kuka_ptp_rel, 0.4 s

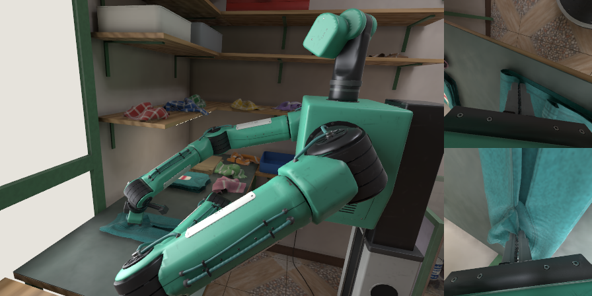R joints 75 -3 -104 60 51 -88 49, 700 10 842, 38 -44 -81, -27 79 -55, 3. L joints 57 29 -97 118 36 -53 103, 411 -51 822, 20 -53 -82, 0 84 -54, 3. Torso joints 681. Base. Camera 183 726 1387, 25 -93 -28, -96 -28 5

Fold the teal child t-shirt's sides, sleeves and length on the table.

R: PTP_REL {A1 -0.11, A2 -3.50, A3 -3.26, A4 -3.06, A5 -2.71, A6 -3.39, A7 0.72}
R: GRIP(0.0)
L: PTP_REL {A1 -1.47, A2 2.85, A3 0.47, A4 0.47, A5 -1.60, A6 6.85, A7 -0.05}
L: GRIP(0.0)
